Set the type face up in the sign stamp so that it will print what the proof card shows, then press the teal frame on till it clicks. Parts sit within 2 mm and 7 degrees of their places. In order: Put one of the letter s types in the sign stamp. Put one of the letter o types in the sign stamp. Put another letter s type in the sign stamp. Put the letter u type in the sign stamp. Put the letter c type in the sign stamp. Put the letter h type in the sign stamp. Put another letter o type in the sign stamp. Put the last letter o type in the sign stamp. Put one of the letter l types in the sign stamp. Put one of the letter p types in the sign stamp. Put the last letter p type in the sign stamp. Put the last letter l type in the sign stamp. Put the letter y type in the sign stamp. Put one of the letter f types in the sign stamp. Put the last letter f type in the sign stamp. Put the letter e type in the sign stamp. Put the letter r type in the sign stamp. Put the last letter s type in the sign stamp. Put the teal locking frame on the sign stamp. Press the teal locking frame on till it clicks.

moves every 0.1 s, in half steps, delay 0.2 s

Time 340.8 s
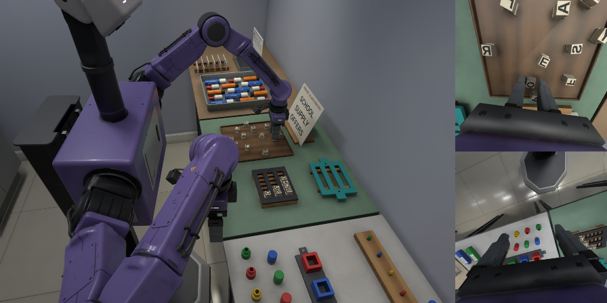C543 R493652351500600500496500600094e461602273 L548701488500600500493500600027e487588482

L500510500500500500486
hold
hold
hold
L500496500500500500494
L500472500
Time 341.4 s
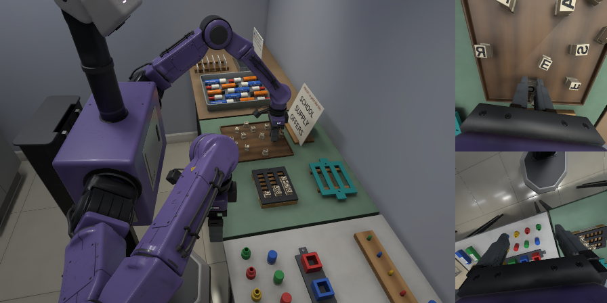C543 R493652351500600500496500600094e461602273 L548704488500600500493500600017e489590482

L499444498500502500500
L498428484500512500500
L499426461500528500500
L501442426500554500500
L502460393500578500500
L503478363500600500500
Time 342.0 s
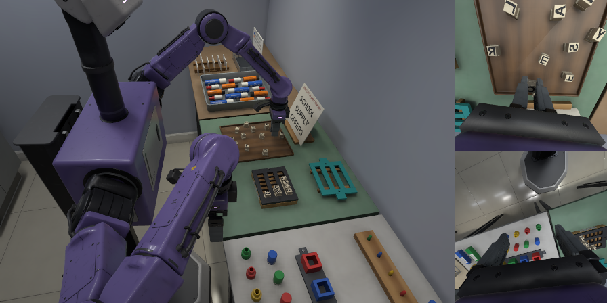C543 R493652351500600500496500600094e461602273 L548695486500600500498500600017e485585482

L502490344500614500500
L501496335500622500500
L501498332500624500500
L503498338500620500500
L503500348500612500500e530528466
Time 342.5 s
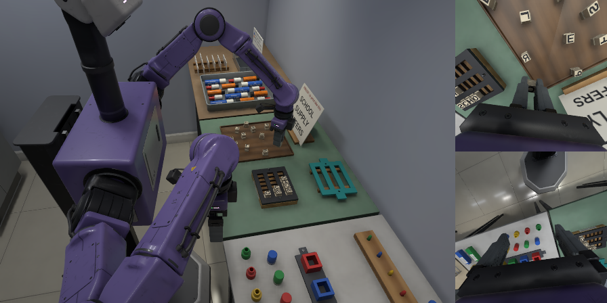C543 R493652351500600500496500600094e461602273 L549690462500600500558500582017e485582475

L502500378498590501500e526526474
L500502410498566501500e521522481
L502508447497540500500
L500514473
L500516490
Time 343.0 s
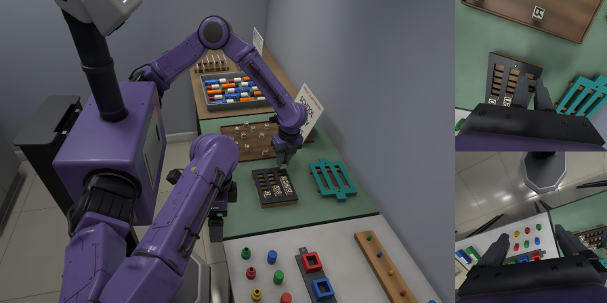C543 R493652350500600500496500600094e461602273 L549690434499600501597500525017e490586469

L500514497
L500510500
hold
hold
L498502501
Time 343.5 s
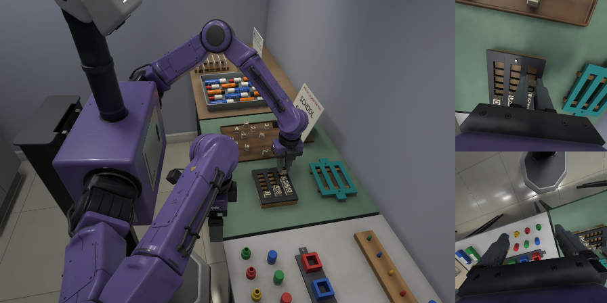C543 R493652351500600500496500600094e461602273 L549692431500600500599500517017e492588468

hold
hold
L500500500
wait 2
L500510500
L500520500
L498526501
L500526500
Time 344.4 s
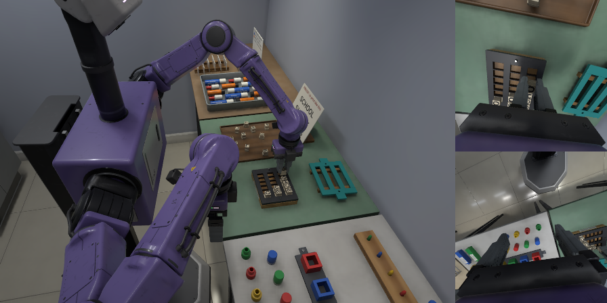C543 R493652351500600500496500600094e461602273 L549694431500600500599500517017e492589467

L500524500
L500522500
L501518502
L503514500
hold
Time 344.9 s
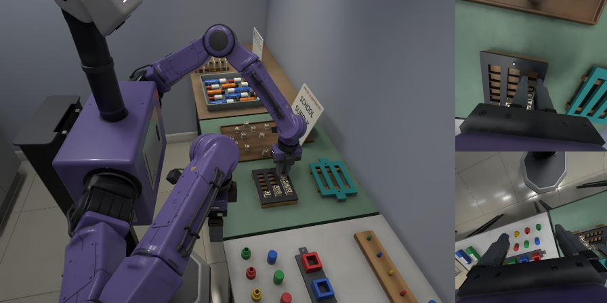C543 R493652351500600500496500600094e461602273 L549698431500600500599500517017e494591467

hold
hold
hold
L501502502500500500510
hold
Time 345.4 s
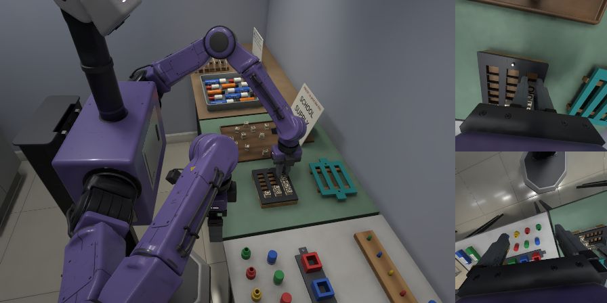C543 R493652351500600500496500600094e461602273 L549700431500600500599500517017e494592466

hold
hold
L499496498
L499482498
L498468501500498500500
L492466513500492500500
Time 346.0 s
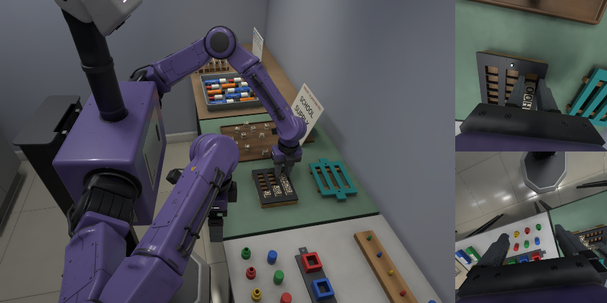C543 R493652351500600500496500600094e461602273 L549700431500600500599500517027e494592466

L482472533500484500500
L464484563500470500500
L447490591500458500500
L433496616500444500500
L423498630501436502500
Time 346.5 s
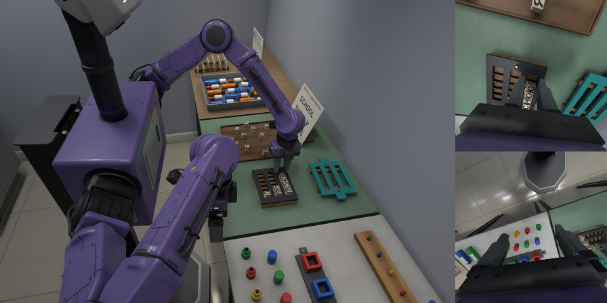C543 R493652350500600500496500600094e461602273 L547695435500600500597500523027e491587469

L419498638501432502500
L416498641501430502500e433458557
L414500642500430500500
L414500642500430500500
L414500642500430500500
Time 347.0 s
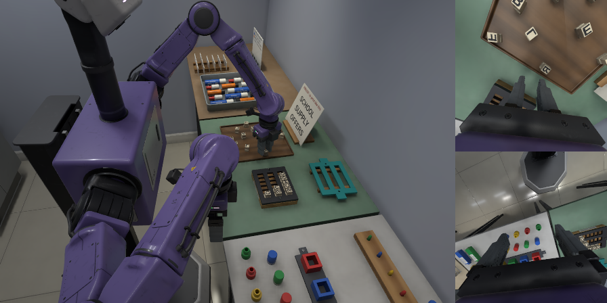C543 R493652351500600500496500600094e461602273 L534694459500600500580500560027e480578479

L416500641501430502500
L418500637501434502500
L424500628501438502500
L439502604501450502500
L454506577501462502500
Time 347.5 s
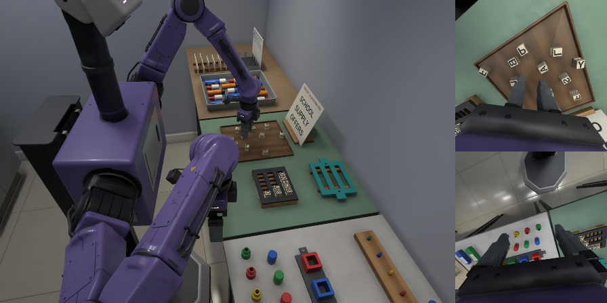C543 R493652351500600500496500600094e461602273 L517694486500600499545500589027e467572489

L473516549501476502500
L486524525
L495526511
L500520503
L501512502
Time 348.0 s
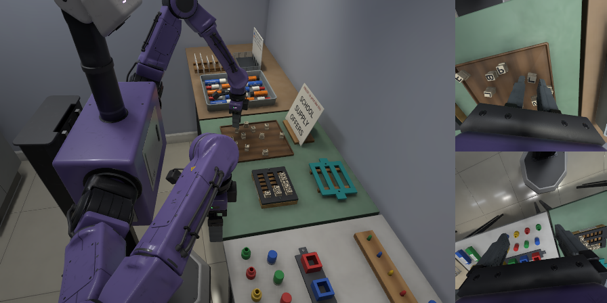C543 R493652351500600500496500600094e461602273 L509696501500600499521501598027e462572494

hold
L500502500
hold
hold
L500514500
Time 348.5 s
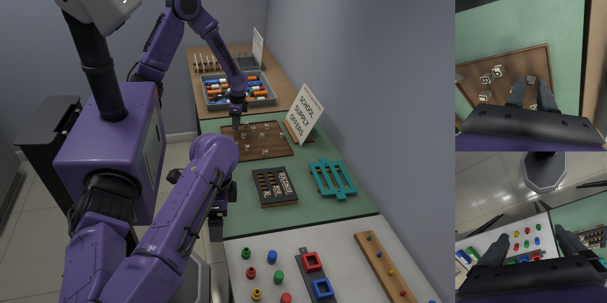C543 R493652351500600500496500600094e461602273 L508699501500600500520500598027e464573494

L500526500
L500534500
L500530500
L500520500
L500510500500500500486
hold
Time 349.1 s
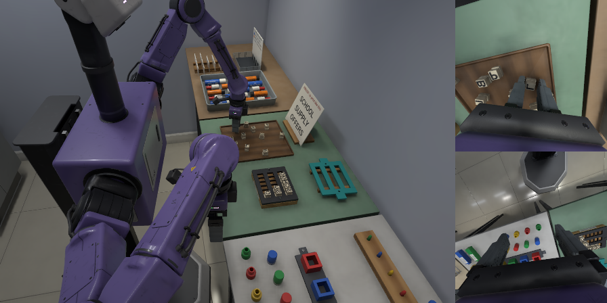C543 R493652351500600500496500600094e461602273 L509703501500600500521500598027e467575494

hold
hold
L500496500500500500494
L500472500
L500444497500502500500
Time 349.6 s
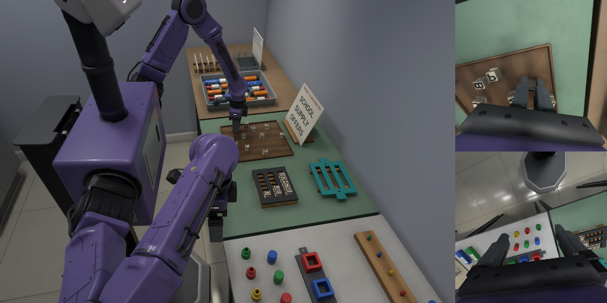C543 R493652351500600500496500600094e461602273 L509704501500600500521500598017e468576494

L505428487500508500500
L515428470500516500500
L533442442500530500500
L551460417500544500500e507492478
L567478394500556500500e530504476
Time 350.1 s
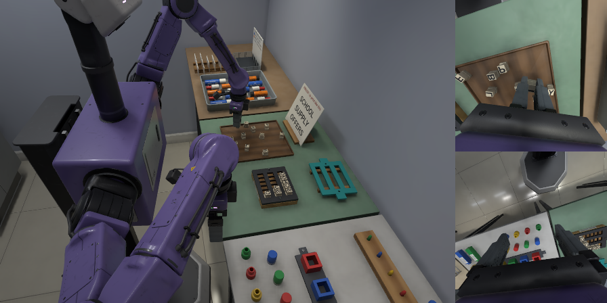C543 R493652351500600500496500600094e461602273 L510693497500600500527500596017e461570492

L575490378500564500500e549514475
L579496370500566500500
L582498366499568498500
L580500364497570500500
L580500364497570500500
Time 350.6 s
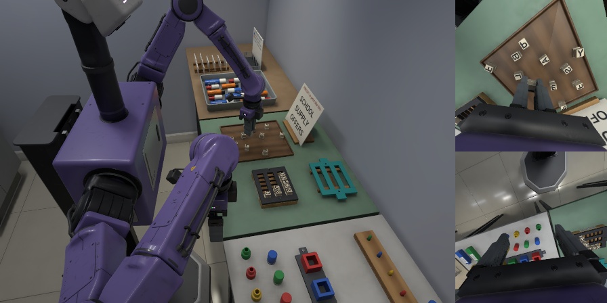C543 R493652351500600500496500600094e461602273 L523690478499600501559500580017e467571487

L580500364497570500500
L580500364499570498500
L577500370499568498500
L571500379499562498500
L558500402499550498500
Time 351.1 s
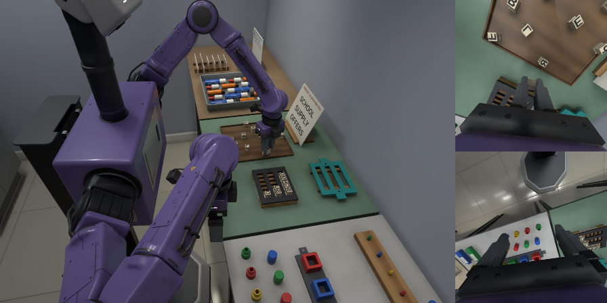C543 R493652351500600500496500600094e461602273 L538690452499600500589500545017e480578479

L544502427499538498500
L526508457
L514516478
L505518494500504500500
L502514499
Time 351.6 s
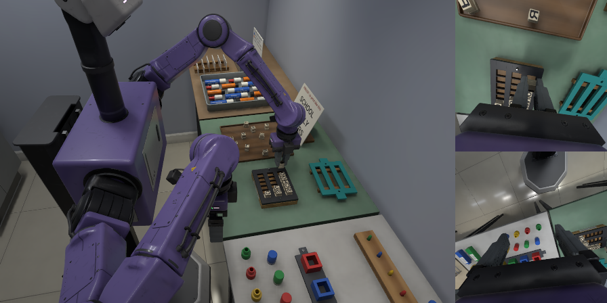C543 R493652351500600500496500600094e461602273 L548690436500600500598500518017e489585471

L500510500
L500506500
L500504500
hold
hold
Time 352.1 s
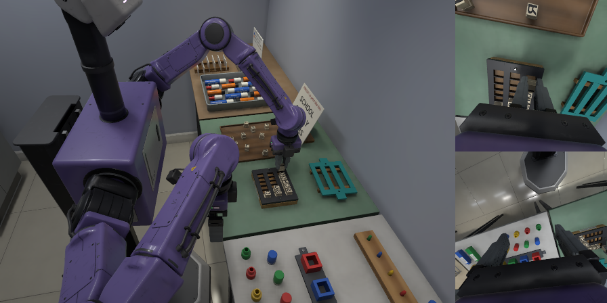C543 R493652351500600500496500600094e461602273 L548693436500600500599500517017e491587470

hold
L500510500
L500520500
L500526500
L500526500
L500524500
L500522500
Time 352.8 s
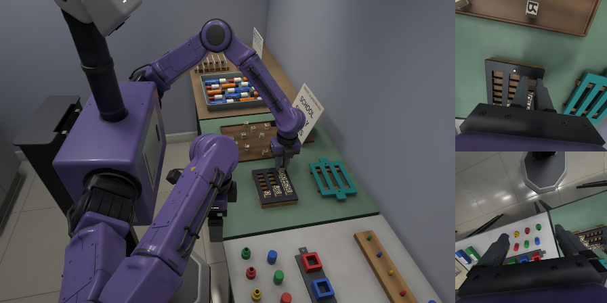C543 R493652351500600500496500600094e461602273 L548695436500600500599500517017e492589469

L500518500
L503512500
L503508500
hold
hold
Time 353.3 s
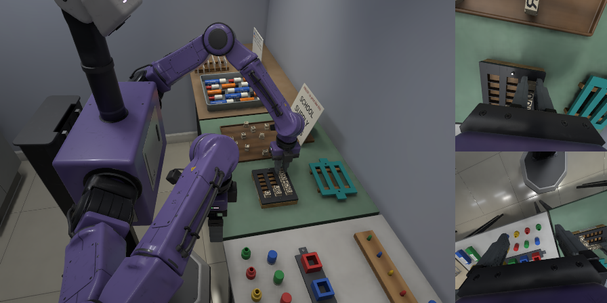C543 R493652351500600500496500600094e461602273 L548699436500600500599500517017e493591469

hold
L502502499500500500510
hold
L500498500
L500482500
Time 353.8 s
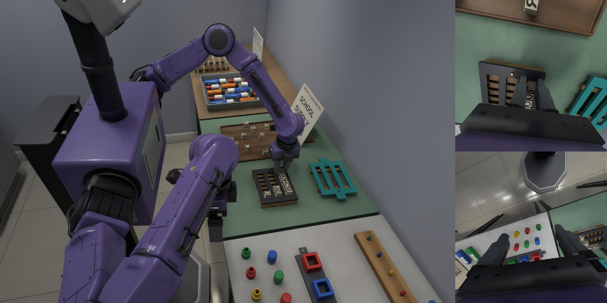C543 R493652351500600500496500600094e461602273 L549700436500600500599500517027e493591469

L500466503499498498500
L502464516499490498500
L503472539500476500500
L509484575500452500500
L516492609500430500500e486492542
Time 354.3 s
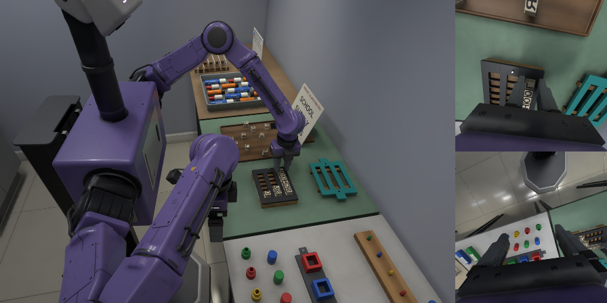C543 R493652351500600500496500600094e461602273 L549696436500600500598500518027e492589469

L520496638500412500500
L521500657500400500500
L522500666500394500500
L523500667500392500500
L523498663500394500500
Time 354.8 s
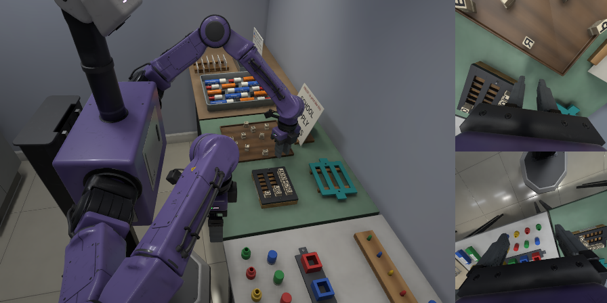C543 R493652351500600500496500600094e461602273 L552694456500600500581500559027e489587477

L520500653500402500500
L516502623500420500500
L512506592500442500500
L508514556500464500500
L504522527
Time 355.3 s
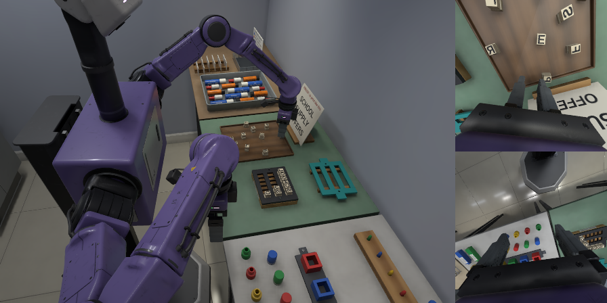C543 R493652351500600500496500600094e461602273 L556694488500600499522501598027e488591485

L501524509
L501522502
hold
hold
hold
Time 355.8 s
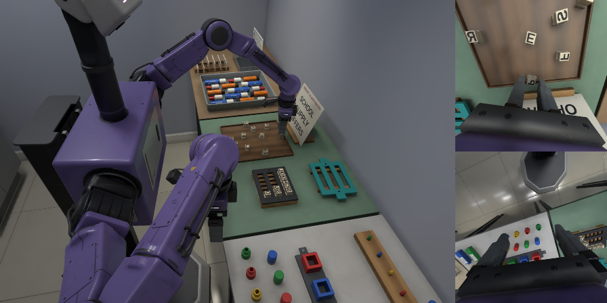C543 R493652351500600500496500600094e461602273 L557698493500600499510501599027e489593486

hold
L498514501
L498526501501498502500
L500534503
L500530503
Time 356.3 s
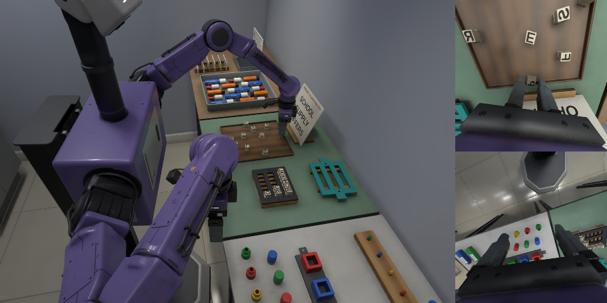C543 R493652351500600500496500600094e461602273 L557699493500600499511501599027e490594486

L500522500
L500510500499500498486
hold
hold
hold
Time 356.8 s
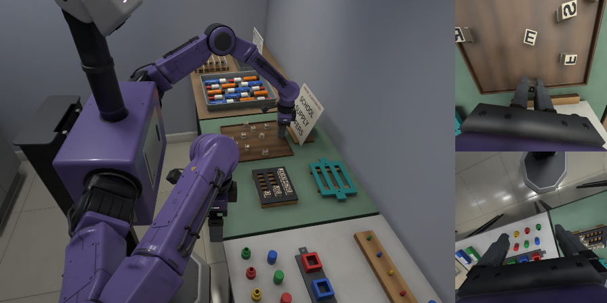C543 R493652351500600500496500600094e461602273 L557704493500600500510500600017e492597486

L500496500500500500494
L500472500
L499444498
L496428483502508499500
L489428461500520500500
L482442422501540502500
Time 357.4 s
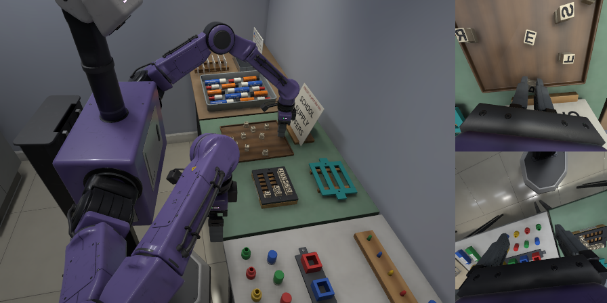C543 R493652351500600500496500600094e461602273 L557701493500600499510501600017e490595486

L476458387501558502500
L470476357501572502500e486464463
L466488338500582500500
L463496327500588500500
L462498326500590500500
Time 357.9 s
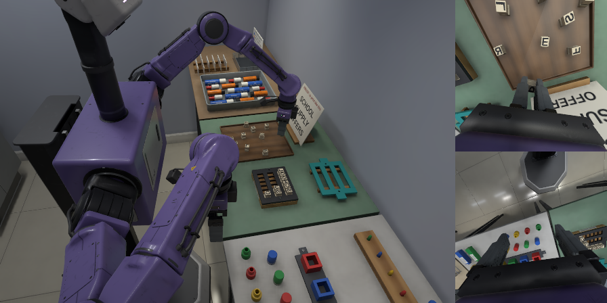C543 R493652351500600500496500600094e461602273 L554690479500600500535500594017e486585481

L463500323498590501500
L461500324498590501500
L463502330498588501500
L465500343498580501500
L471500373500566500500
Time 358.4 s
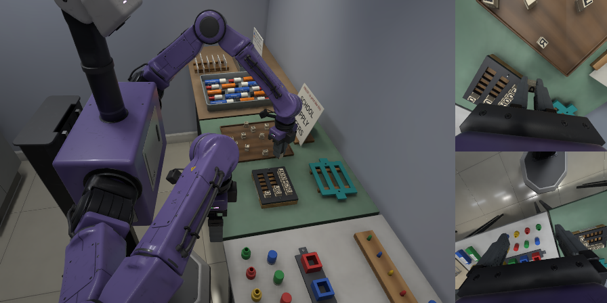C543 R493652351500600500496500600094e461602273 L547690445500600501582500558017e487582471

L479500405500548500500
L487508443499530498500
L495514472
L499518491
L500514497
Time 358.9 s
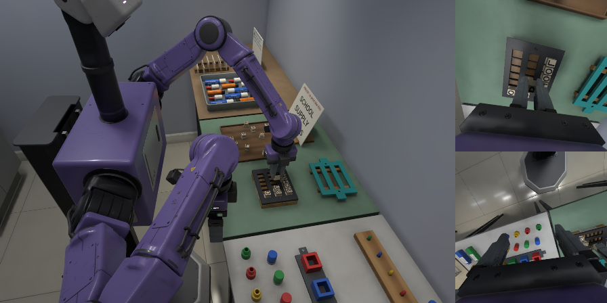C543 R493652350500600500496500600094e461602273 L541690421500600501598500518017e489584461

L500510500
L500506500
L498504501
hold
hold
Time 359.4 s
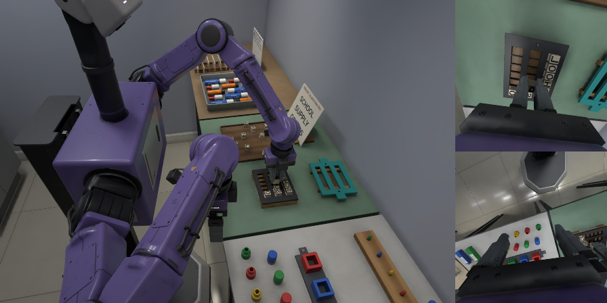C543 R493652351500600500496500600094e461602273 L541693420500600500599500516017e490585461

hold
hold
L500510500
L500520500
L498528501
L500526500
